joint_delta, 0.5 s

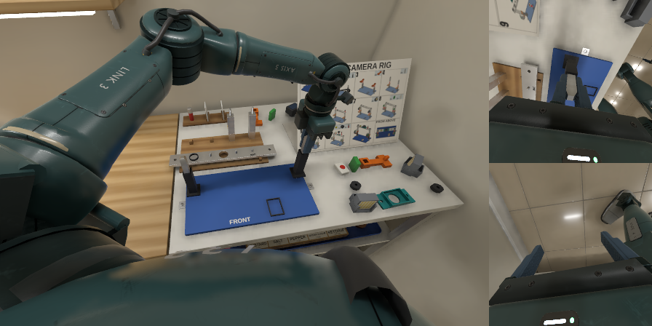R joints 18 38 -109 55 -158 15 -137, 137 -355 429, 0 -1 -100, -66 75 -1, 110. L joints 98 13 -110 69 -76 75 -1, 544 56 934, 0 0 -100, -81 -58 0, 15. Torso joints 402. Base. Head 26 49. Camera 100 34 1327, 60 29 -75, 44 -90 0

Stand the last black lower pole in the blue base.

L478496492493488481500485 B500500500
